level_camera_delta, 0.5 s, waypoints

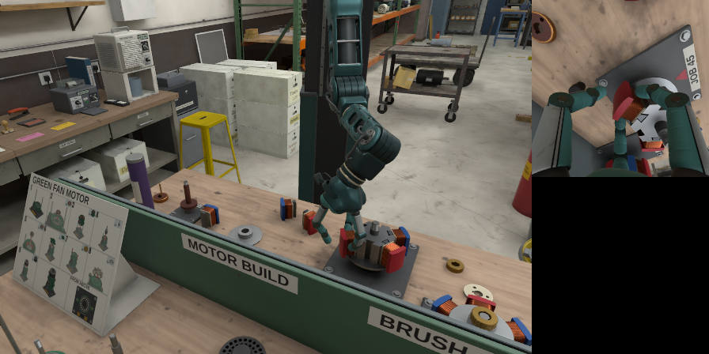R 167 530 675, 5 100 0, 100 -5 -1, 50, tips 0 -33 152, 29 17 153, -29 17 152. Base. Camera 1383, -1 47 88, 100 3 0

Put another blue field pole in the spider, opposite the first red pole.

R459459507500500501505t500497500i502501500m498501500 B500500500
